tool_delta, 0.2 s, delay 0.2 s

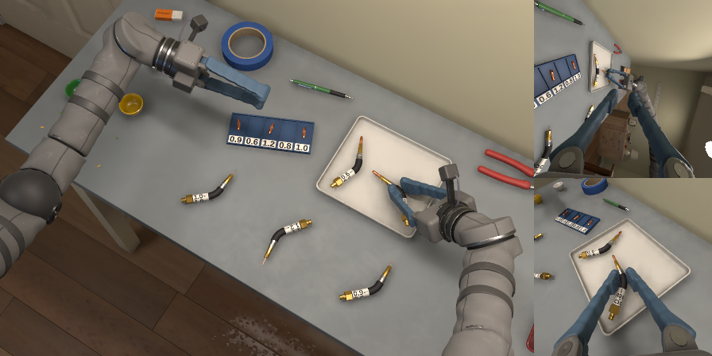R 223 1150 475, -41 65 64, 86 4 52, 12. L -44 1005 602, 91 24 -34, 19 -97 -17, 20. Camera 1177, -3 92 40, 100 3 0

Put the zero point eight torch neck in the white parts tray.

R500500500500500500513 L500500500500500497500
